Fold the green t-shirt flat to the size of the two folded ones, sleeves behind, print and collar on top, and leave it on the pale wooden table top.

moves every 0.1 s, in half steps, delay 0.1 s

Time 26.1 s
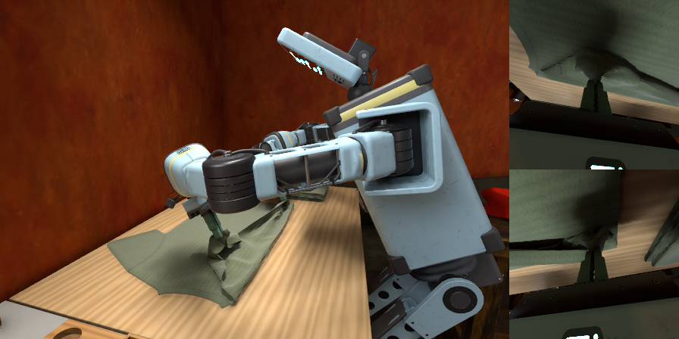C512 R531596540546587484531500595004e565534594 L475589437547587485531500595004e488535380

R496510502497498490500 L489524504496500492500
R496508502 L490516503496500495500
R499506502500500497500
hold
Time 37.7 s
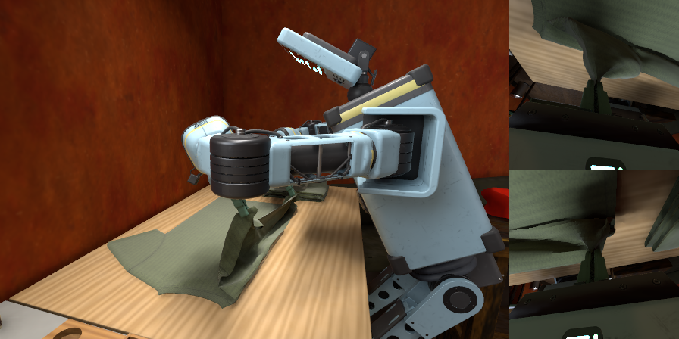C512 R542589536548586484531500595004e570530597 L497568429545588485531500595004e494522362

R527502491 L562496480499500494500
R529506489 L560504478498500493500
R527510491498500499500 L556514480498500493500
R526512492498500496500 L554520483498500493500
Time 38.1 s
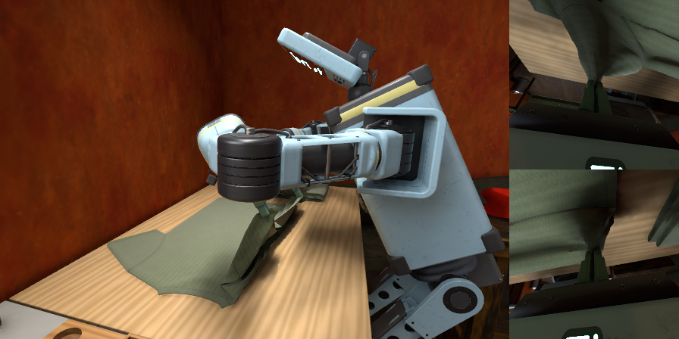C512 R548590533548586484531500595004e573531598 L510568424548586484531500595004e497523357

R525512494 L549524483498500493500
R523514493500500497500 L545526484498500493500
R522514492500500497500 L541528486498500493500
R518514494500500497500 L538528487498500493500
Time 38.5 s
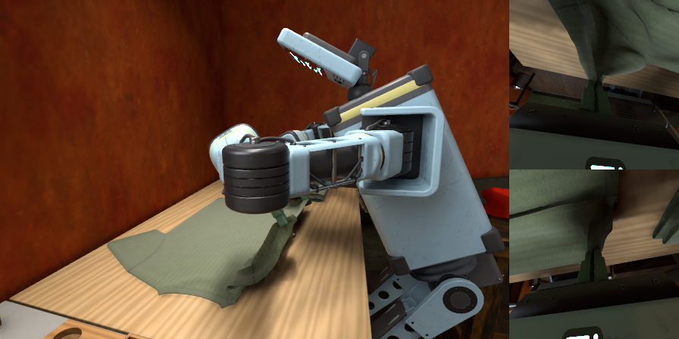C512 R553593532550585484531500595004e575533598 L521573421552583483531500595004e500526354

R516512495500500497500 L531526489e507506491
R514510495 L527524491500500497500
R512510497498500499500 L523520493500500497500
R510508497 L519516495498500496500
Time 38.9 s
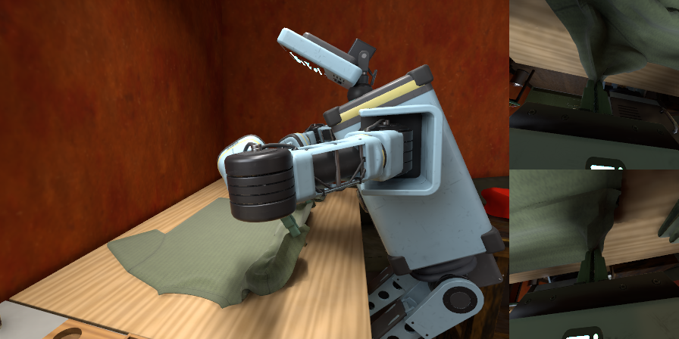C512 R557595531551584483531500595004e576535598 L527579419555582482531500595004e501528352

L510508497
hold
R500500500
L500500500
hold
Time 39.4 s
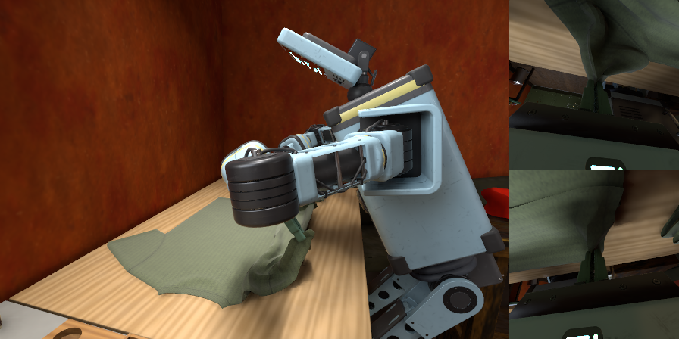C512 R558596530551584483531500595004e576535599 L529581418556581481531500595004e501529352

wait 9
R496498502 L493496502502500501500
R493496502500500497500 L486490505500500503500
R488492503 L481486505500500503500
R486492505e491488498 L477484507502500504500
R484490505500500497500 L471482508501500506500
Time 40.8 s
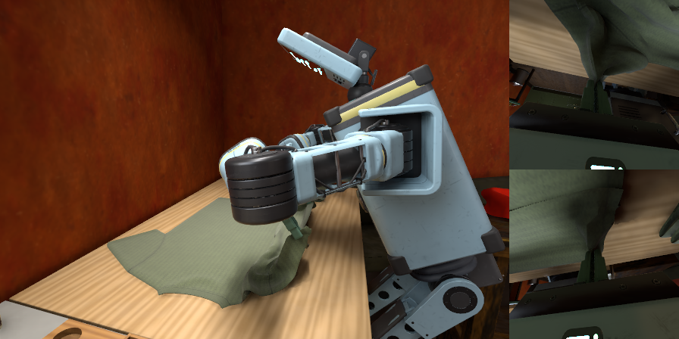C512 R556595531552583483531500595004e575534598 L526578419555582482531500595004e501527352

R481490505 L468480508501500506500
R479488507500498497500 L464478510501500506500
R479488507500500497500 L460478512502500507500
R477490507498500496500 L457480512502500507500
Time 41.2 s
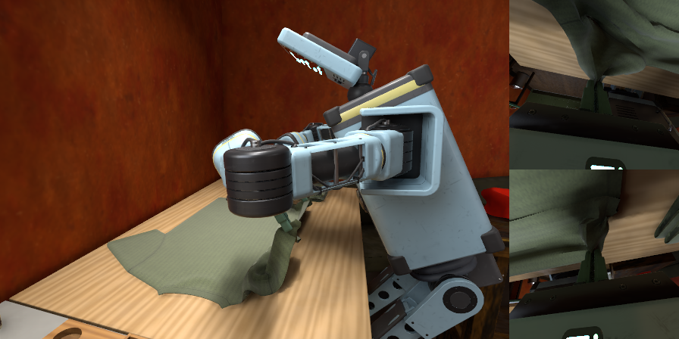C512 R552593532554582483531500595004e572533597 L519574421551584483531500595004e499525354

R474492508 L455484513502500507500
R474494508498500496500 L451488515
R474496508499500494500 L446492517500500503500
R471500508498500493500 L444496517e486492522
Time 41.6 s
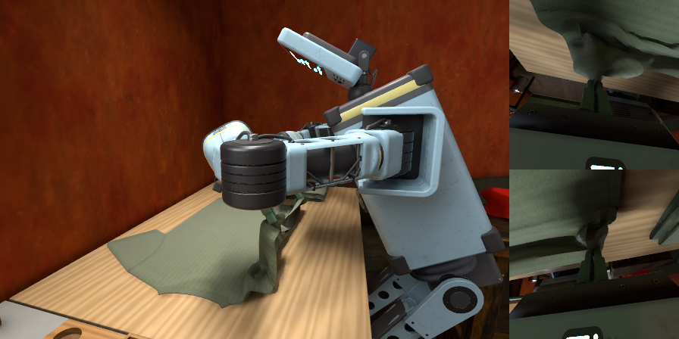C512 R546591534557580481531500595004e569533596 L509571424548586484531500595004e497524358

R471502508498500493500 L444502517e485494526
R474504508498500493500 L444510517e484500531
R474508508498500493500 L444516517
R475510509498500493500 L446522517
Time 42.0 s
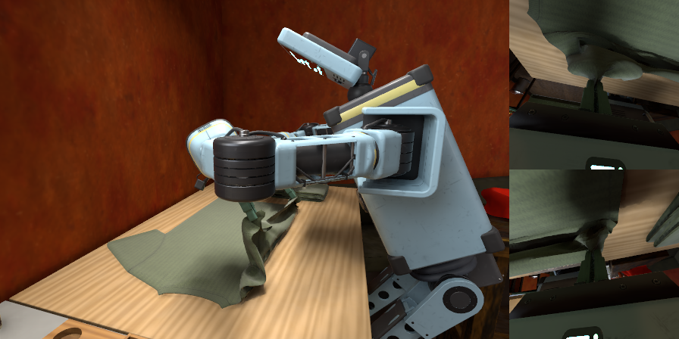C512 R540592536561577480531500595004e564534593 L496571428548586484531500595004e493523364

R477510507498500493500 L449528516500500500500
R478510506498500493500 L453530514500500497500
R481512505498500493500 L456532514498500493500
R482512506498500493500 L460534512496500495500
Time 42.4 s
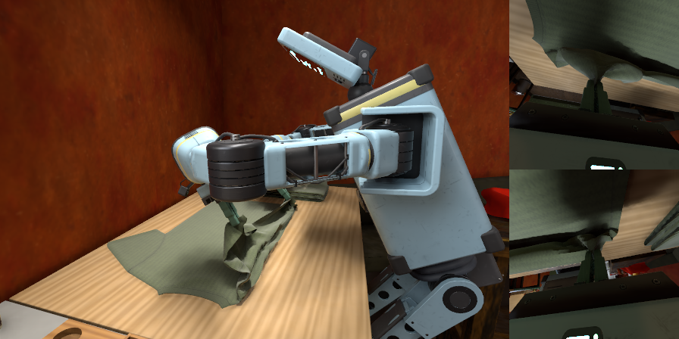C512 R535594537565573479531500595004e561536590 L486577431550585484531500595004e490527371

R484512505498500493500 L463536512498500496500
R486512505 L469534511498500496500
R486510505498500496500 L471532508498500496500e490502533
R489508504498498496500 L474530508498500496500e491492531
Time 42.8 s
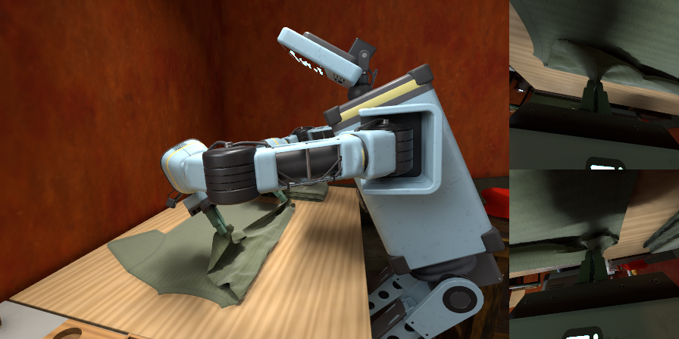C512 R532596538568570478531500595004e558538588 L478585434553583482531500595004e488530379

R490508503498498496500 L477526507500500497500e492496527
R490508503500500497500 L482522506500500497500
R493506502500500497500 L488518503
L493508502
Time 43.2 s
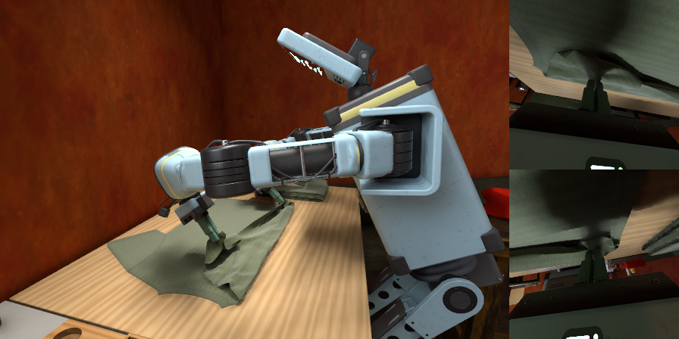C512 R530598539570568477531500595004e556539586 L473590435556581482531500595004e486530384

hold
R500500500
hold
hold
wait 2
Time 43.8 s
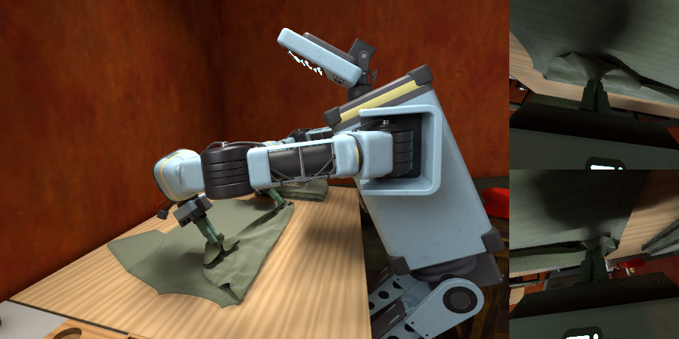C512 R529598539570567477531500595004e555539586 L473591435556581482531500595004e486530384

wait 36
R497500500498500499500 L495504504498500499500
R493500502 L488506509
R489500504500500497500 L486508512500500497500
R489500504500500497500 L483510515
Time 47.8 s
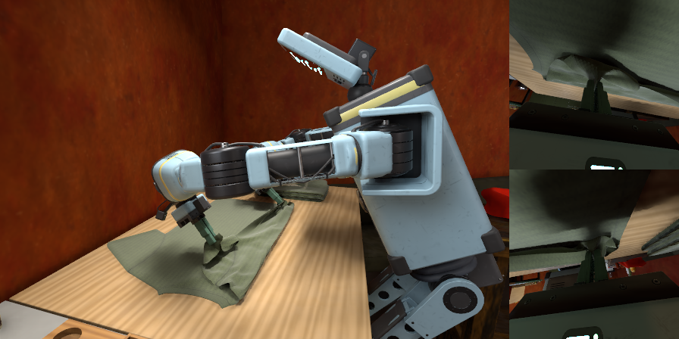C512 R528598540571566477531500595004e554540585 L471592437557580482531500595004e486531387

R488502503498500496500e486492489 L481514515498500499500
R486502505498500496500e480488487 L479516517498502499500
R484502505500500497500e483490486 L479518517500502497500
R485506506500500497500e484496488 L479518514498500496500
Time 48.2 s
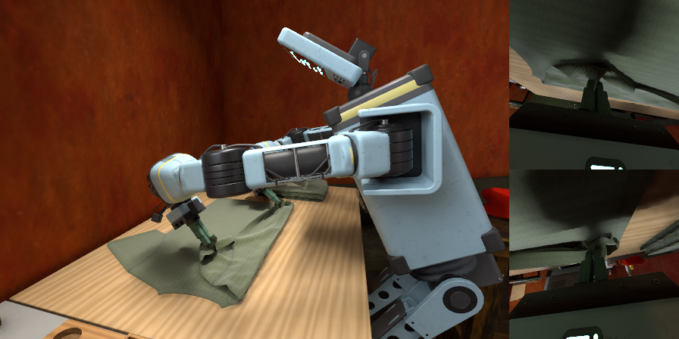C512 R525599541573564476531500595004e551538582 L467595440558579481532500595004e485534395

R485506506500500497500e485498486 L480516512
R486506505500500497500 L483520512498500499500
R489504501500500497500 L487514510
R493504502 L492512507
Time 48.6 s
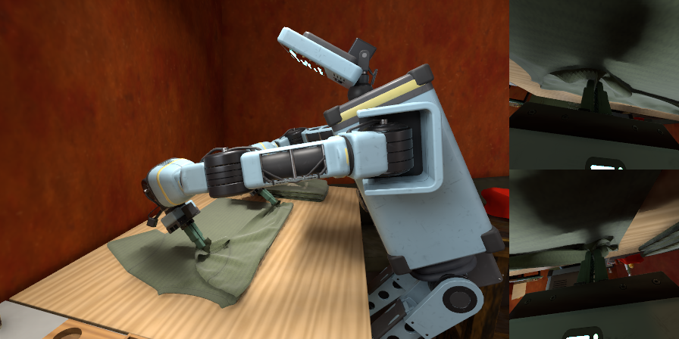C512 R522600541575562476531500595004e548538579 L463599443560578480531500595004e485536403

L495504504500500500500
L499502502
hold
hold
hold
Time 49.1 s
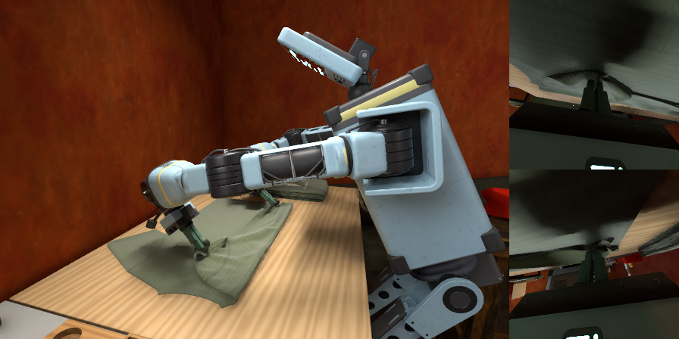C512 R522600542575562476531500595004e548539579 L462599443560578480531500595004e485537405

hold
R507496498500500503500 L509488495
R514492495501500506500 L523474490502500504500
R521486493502500507500 L533462487502500507500
R525482491504500508500 L541454484502500507500
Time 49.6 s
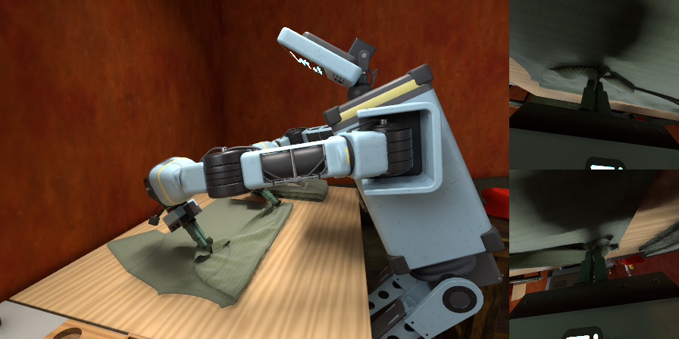C512 R524598541573565476531500595004e551537582 L466595441557580481532500595004e485533396

R529480492504500511500 L548448481502500507500
R532480492503500512500 L552442479504498508500e508462428
R536478490503500512500 L558440477503498510500e513460429
R537478488505500514500 L562438475503500510500e517464429
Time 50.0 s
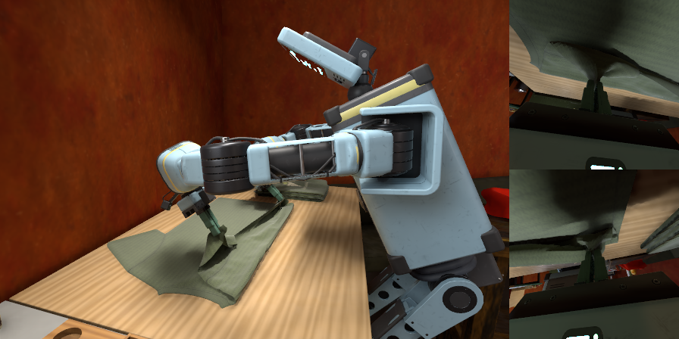C512 R531594539566572478531500595004e557533589 L478583437552584483531500595004e487526380

R537480488505500514500 L567440476504500508500e519470436
R536480490505500514500 L568442474504500505500e520472445
R536484490503500512500 L568450474
R536488490503500510500 L571460474
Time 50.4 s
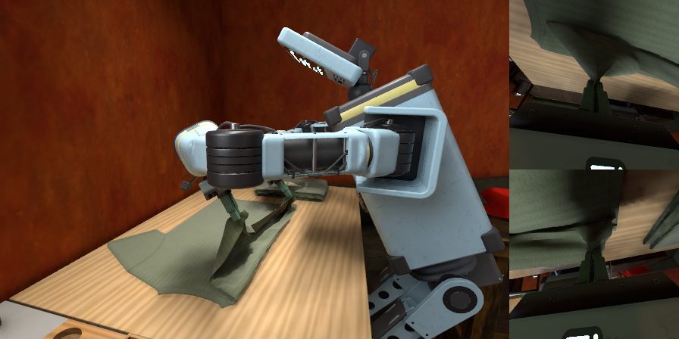C512 R539590536558579481531500595004e565529594 L492571432547587485531500595004e492520367

R536492490503500510500 L570470476
R533498490503502510500e525488514 L568482477
R533504490502500507500 L566494478
R532508492502500504500 L563506478498500496500
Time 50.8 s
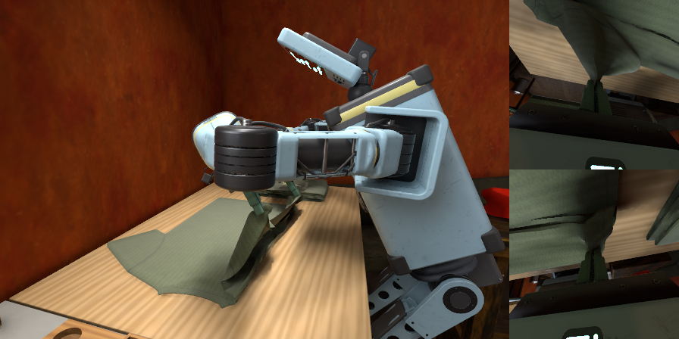C512 R546589534553583482531500595004e570528597 L507567426547587484531500595004e496519359

R530512491 L559518480498500493500e513506480
R530516491 L558528481497500490500e511508483
R527518491 L554532483496500492500
R526518492 L549534483498500493500
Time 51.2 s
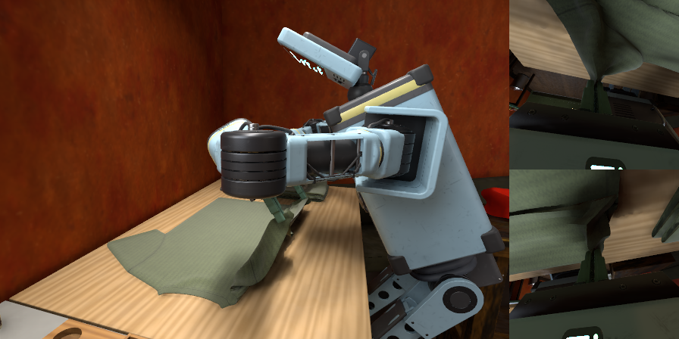C512 R553593532552584483531500595004e573529598 L520572422552584482531500595004e498521355

R522516494 L542532485499500494500
R521516493 L537530488499500494500
R515512494 L530526491498500496500
R511510496 L522520492498500496500
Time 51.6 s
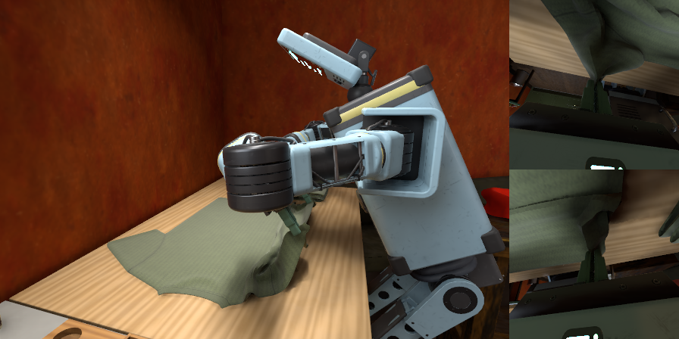C512 R557596531552584483531500595004e574531598 L528579420555582482532500595004e500525353

R507506498 L514510495
R503502500502500501500
L500500500
R500500500
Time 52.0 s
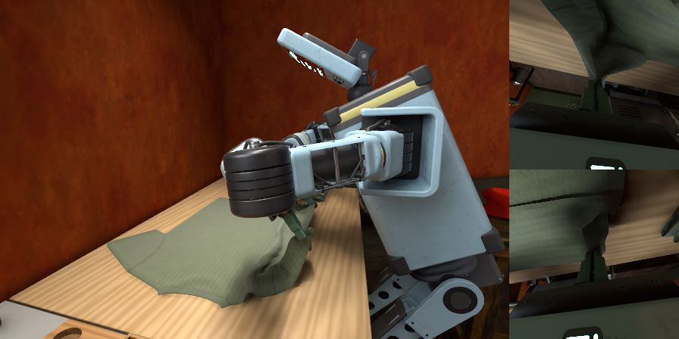C512 R558596530552584483531500595004e575531599 L530580419556581482532500595004e500526353

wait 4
R497498500498500499500 L494496501
R493496502498500496500 L489492504
R490494503499500494500 L485490506
R488494503499500494500 L481486508
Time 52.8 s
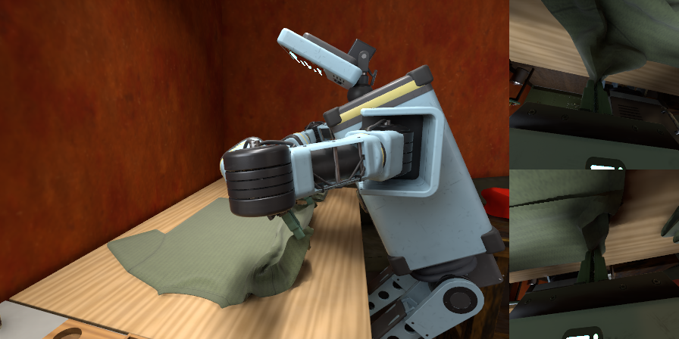C512 R557596531553583482531500595004e574531598 L528579420556581481532500595004e500525353

R488492503498500493500 L478484508
R486492505496500492500 L475484509
R484492505496500492500 L473484512
R481492505496500492500 L469482514
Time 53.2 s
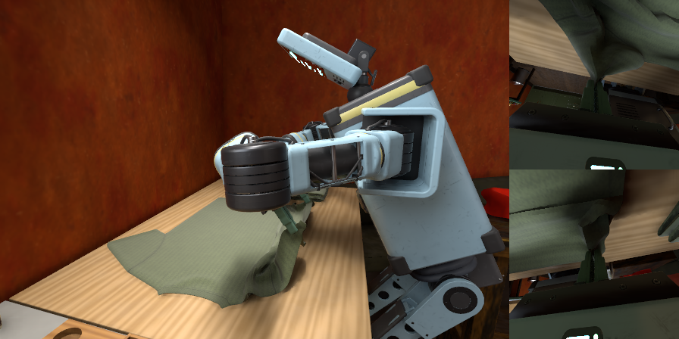C512 R554594531558579481531500595004e571532597 L523576421556581482531500595004e498524355

R481492505497500490500 L465482513
R481494505497500488500 L462484513498500499500
R478496506497500488500 L461490515e488490519
R478498506495498486500 L458494515500500497500e487492523
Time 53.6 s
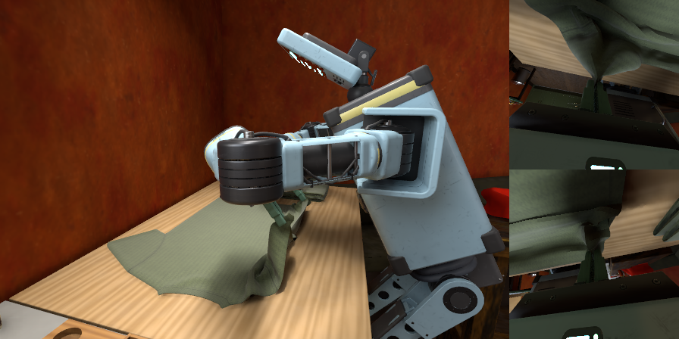C512 R550593532564574479532500595004e567532595 L515572424557580481531500595004e496522359

R479500507494500488500 L456502517498500496500e486498525
R481504505494500488500 L455512516498500496500
R481506505497500488500 L454522517498500493500
R481510505499500489500 L454532517497500490500
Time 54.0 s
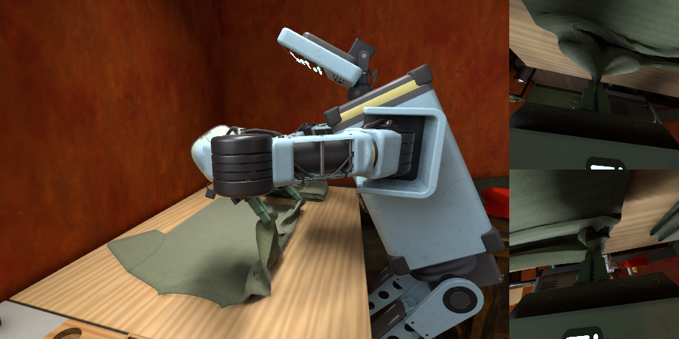C512 R546593534570567476531501595004e563534592 L506573428559578481531500595004e492523365

R482510506497500490500 L454540517496500489500
R485512506496500492500 L456546517496500489500
R486514505496500492500 L456548517496500492500
R488512503498500493500 L459546514496500492500
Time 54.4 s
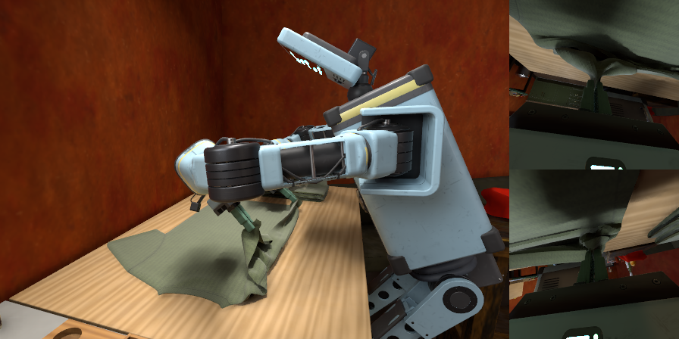C512 R542595535575561475531500595004e560537589 L496582432566572479531500595004e489529375

R489510504499500494500 L465544513496500492500e488520544
R490512503e486502489 L467542513498500493500e488508544
R490512503500500497500 L467536513498500496500e490502545
R490508503 L470530509498500496500e492506542
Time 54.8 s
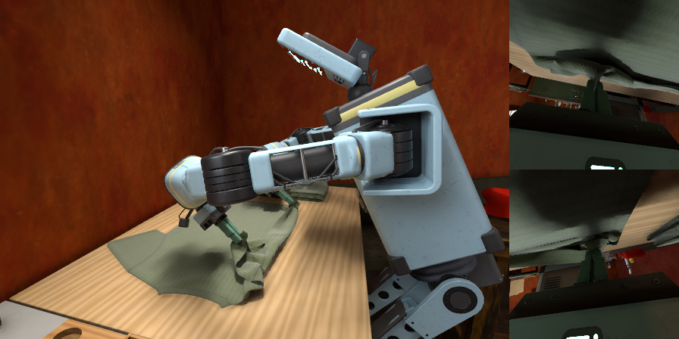C512 R540598536577558474531500595004e557538587 L488591434570567477531500595004e487532384

R493508502498500499500 L475528509498500496500
R493508502498500499500 L478524508498500496500
R495506504 L482520506
R496504502 L486516505500500497500
